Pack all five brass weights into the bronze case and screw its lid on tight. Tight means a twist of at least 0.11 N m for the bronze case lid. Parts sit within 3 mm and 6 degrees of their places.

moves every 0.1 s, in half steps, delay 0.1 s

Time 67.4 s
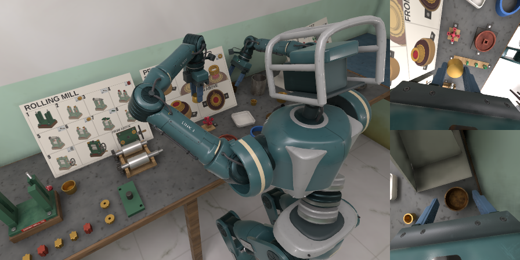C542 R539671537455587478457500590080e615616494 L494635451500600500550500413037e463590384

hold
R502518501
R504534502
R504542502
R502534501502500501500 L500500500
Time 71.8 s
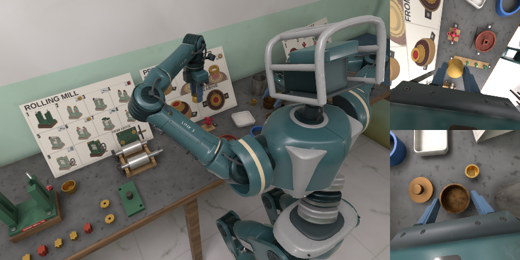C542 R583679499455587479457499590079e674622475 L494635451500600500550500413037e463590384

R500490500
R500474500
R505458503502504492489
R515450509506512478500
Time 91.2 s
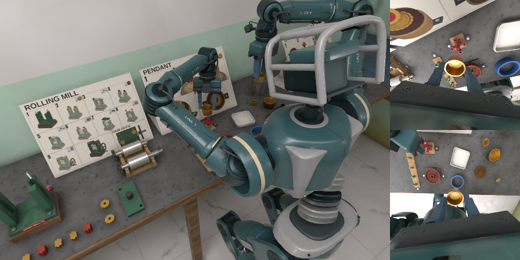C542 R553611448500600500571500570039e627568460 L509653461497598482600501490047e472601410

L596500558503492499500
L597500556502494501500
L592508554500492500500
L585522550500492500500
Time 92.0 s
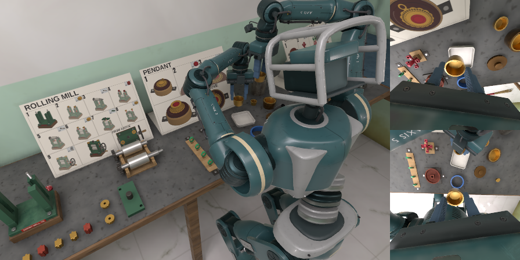C542 R553611448499600500571500570039e627568460 L540661480500598482600500500047e496606429

L500504500500500500500
hold
hold
hold
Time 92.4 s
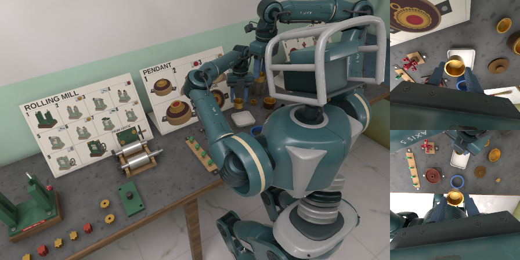C542 R553611448500600500571500570039e627568460 L540662480500598482600501501047e496606429

hold
B500499500
B499495500
B498488500
B497481500
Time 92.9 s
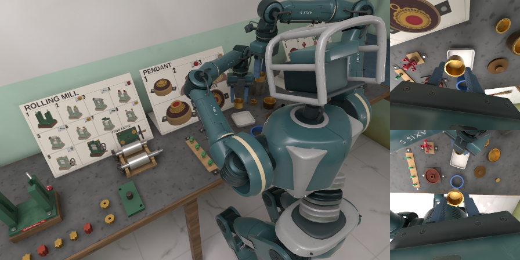C542 R554611449500600500571500570039e628568460 L541662480500598482600500501047e497606429

B496476500
B495472500
B494468500
B493465500
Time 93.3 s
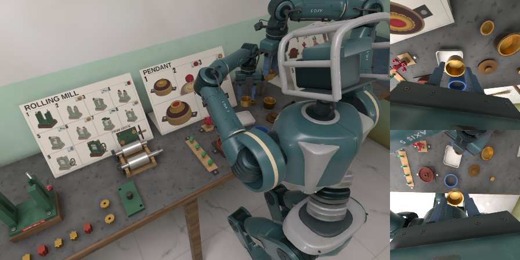C542 R566611453500600500571500570039e640568464 L553662484500598482600500501047e509606434

B493463500
B494463500
L500500500 B494464500
B494466499
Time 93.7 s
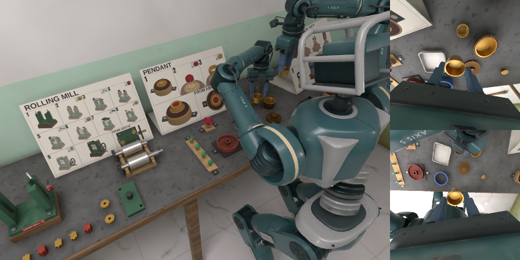C542 R581611458499600500571500570039e654568470 L568662490500598482600501501047e523606439

B494469499
B495473500
R500500500 B496478500
B497483500
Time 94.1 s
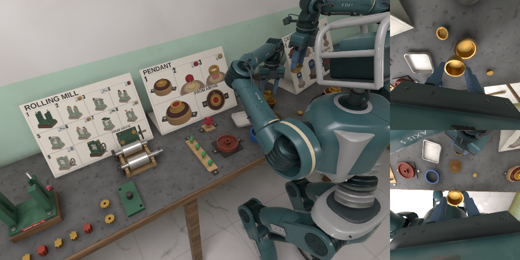C542 R592611462499600500571500570039e666568473 L579662494499598482600501500047e535606443

B498489500
hold
hold
hold
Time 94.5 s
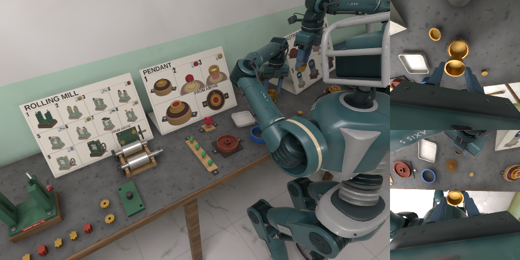C542 R595611463499600500571500570039e669569474 L582662495499598482600501500047e538606444

L505510513 B500499500
L510522527
L510534527
L504536520
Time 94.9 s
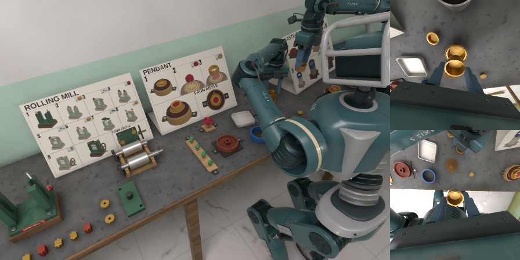C542 R595611463499600500571500570039e669568475 L583666499499598482600501500047e541609446

L502538510
L503536503
L500530500
L500522500
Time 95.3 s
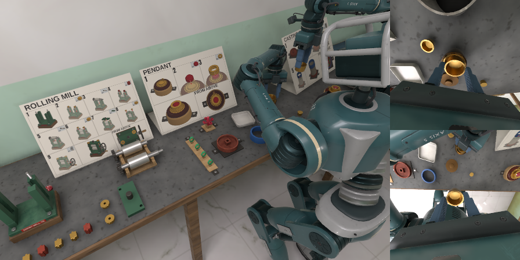C542 R595611463499600500571500570039e669568475 L584673500499598482600501500047e542613448

L500512500
hold
L502500501
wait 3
L500498500
L498498499
hold
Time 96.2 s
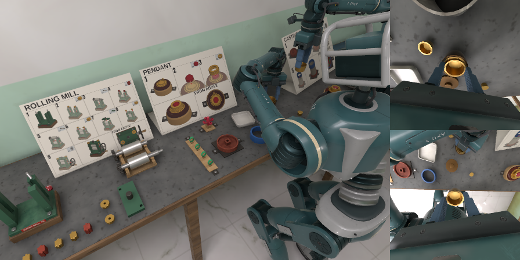C542 R595611463500600500571500570039e669568475 L583676500499598482600501500047e541614448

L498500499500500500510
L498500499500500500509
hold
hold
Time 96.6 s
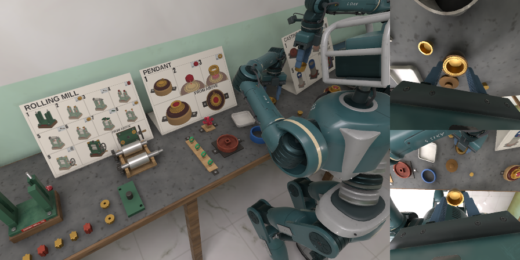C542 R595611463499600500571500570039e669568475 L583675500499598482600501500056e541614448

L500496500
L500480500
L494462493
L468466470
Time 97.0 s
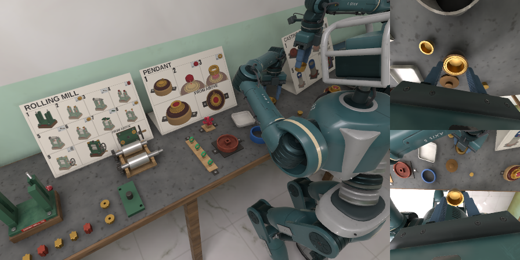C542 R595611463500600500571500570039e669568475 L583673500499598482600501500056e540612447

R499502502 L437480446
R496516509 L419492432
R494534522 L416496428
R491558538 L417498428
